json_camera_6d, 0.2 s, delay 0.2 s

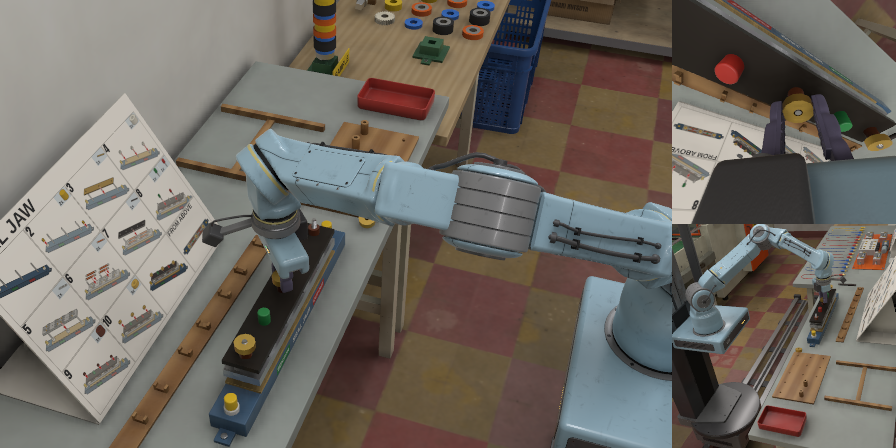R -86 68 1276, 0 76 66, 39 60 -70, 27. Base. Camera 1003, 0 -75 -66
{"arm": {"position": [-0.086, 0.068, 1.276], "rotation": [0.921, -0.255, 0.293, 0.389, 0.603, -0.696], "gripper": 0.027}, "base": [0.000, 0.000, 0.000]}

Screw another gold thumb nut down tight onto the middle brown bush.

{"arm": {"position": [-0.074, 0.069, 1.277], "rotation": [0.884, 0.305, -0.353, -0.467, 0.583, -0.665], "gripper": 0.018}, "base": [0.000, 0.000, 0.000]}
